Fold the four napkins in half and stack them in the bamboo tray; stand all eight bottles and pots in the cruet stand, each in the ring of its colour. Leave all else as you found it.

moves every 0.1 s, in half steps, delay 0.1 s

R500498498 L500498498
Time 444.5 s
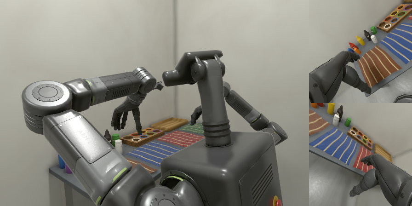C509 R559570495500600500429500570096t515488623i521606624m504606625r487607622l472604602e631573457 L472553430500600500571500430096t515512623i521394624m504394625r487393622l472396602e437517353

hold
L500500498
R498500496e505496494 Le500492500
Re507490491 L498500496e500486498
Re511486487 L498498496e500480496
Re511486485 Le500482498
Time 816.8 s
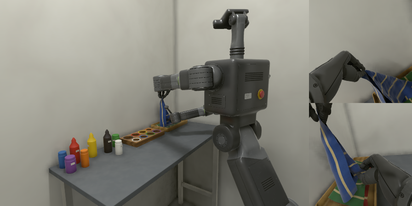C509 R528591623454556569564467570000t515545622i520556625m504554624r487551622l472554609e608557567 L514546627468588534561547436000t514460624i522449626m504451624r488450621l473451609e508513524

R529480519503484490500 L507490487500502500500
R529480517503484488500e547484536 L507490487500502500500
R527480516503486488500 L505490486
R525480518503486488500 L503490486500502500500
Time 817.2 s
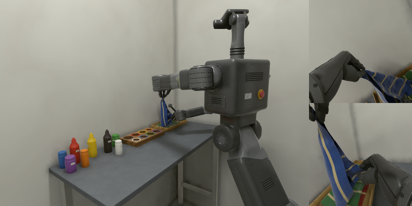C509 R533588627452558565554461575000t515545622i520556625m504554624r487551622l472554609e618555573 L515545625468588534560547435000t514460624i522449626m504451624r488450621l473451609e506513523

R523480518503484488500 L505490488500502500500
R523480516503484486500 L505492488
R523478516503484486500 L505492486500502500500
R521478516503484488500 L505492486500502500500
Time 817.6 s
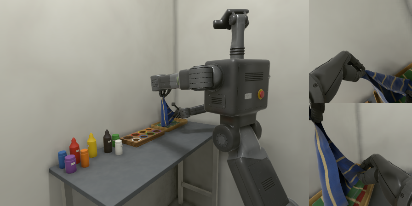C509 R537585630450561562543456579000t515545622i520556625m504554624r487551622l472554609e626551578 L516544623468588534559547435000t514460624i522449626m504451624r488450621l473451609e504513522

R519478516503482488500 L505492486500504500500
R519480516503482486500 L505492486
R519478516503484486500 L503492486
R519478516503484488500 L503492488500502500500
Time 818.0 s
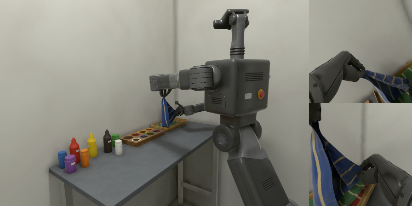C509 R540582633449564557530451582000t515545622i520556625m504554624r487551622l472554609e634547582 L517542621469588535558547434000t514460624i522449626m504451624r488450621l473451609e502512521

R517478514503484488500e534470519 L505492488
R515478511503484488500 L505494488500502500500
R511480509503486490500 L503494488500502500500
R509486507503490492500 L501496490
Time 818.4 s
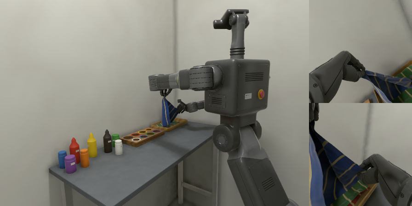C509 R544578636448567553517447583000t515545622i520556625m504554624r487551622l472554609e640542585 L518542619469588535557547433000t514460624i522449626m504451624r488450621l473451609e501512520

R506490505501492494500 L501496492e496490498
Le500494500
hold
R500496498
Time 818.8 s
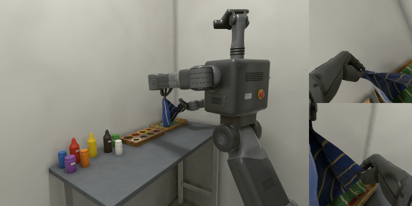C509 R544577637448569551513447584000t515545622i520556625m504554624r487551622l472554609e642540586 L518541619469588535557547433000t514460624i522449626m504451624r488450621l473451609e501511520

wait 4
R498496496 L498496496
hold
hold
Re501514494
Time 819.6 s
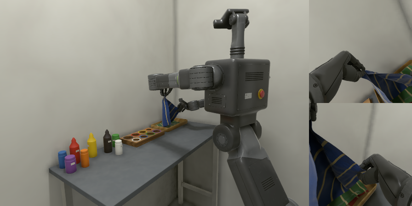C509 R544577637448568551513447584000t515545622i520556625m504554624r487551622l472554609e642540586 L518541619469588535557547432000t514460624i522449626m504451624r488450621l473451609e500511520

Re503534484
R498498496e504554472
Re503560464
Re499562460
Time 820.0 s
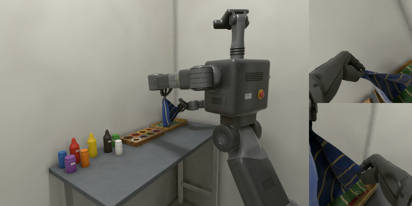C509 R544577636448569551513447584000t515545622i520556625m504554624r487551622l472554609e643549582 L518541619469588535557547432000t514460624i522449626m504451624r488450621l473451609e500511520

Re498560458
Re494560455
Re488558451
Re484558448
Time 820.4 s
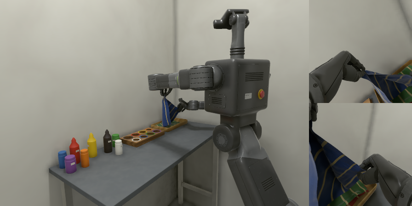C509 R544577636448569551513447584000t515545622i520556625m504554624r487551622l472554609e643560573 L518541619469588535557547433000t514460624i522449626m504451624r488450621l473451609e500511520

Re481554446
Re475552444
Re469548441
Re465546439
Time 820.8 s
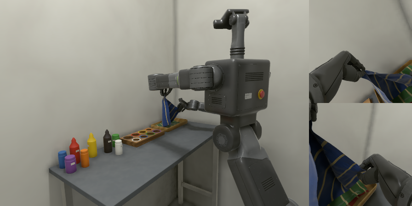C509 R544577636448569551513447584000t515545622i520556625m504554624r487551622l472554609e639570562 L518541619469588535557547433000t514460624i522449626m504451624r488450621l473451609e500511520

Re468536449
hold
R500496498
hold
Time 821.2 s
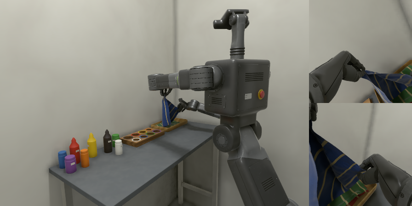C509 R544577637448569551513447584000t515545622i520556625m504554624r487551622l472554609e635575556 L518541619469588535557547433000t514460624i522449626m504451624r488450621l473451609e500511520

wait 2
R502494500502498498500 L501496494500502500500
R506490503503494494500 L501496492
R511482509503488490500 L503494490
R513478511503484488500 L503494490500502500500
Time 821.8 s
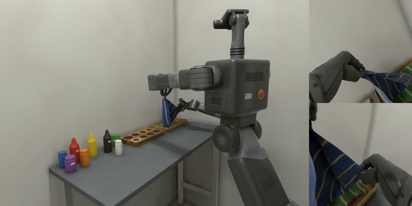C509 R545576637449569551510446584000t515545622i520556625m504554624r487551622l472554609e637573558 L518541618470588535556547432000t514460624i522449626m504451624r488450621l473451609e500511519

R515474513503482486500 L505494488500504500500
R515474513503482486500 L503494488
R513470513503482486500 L503494488500504500500
R513470511503482486500 L503494488
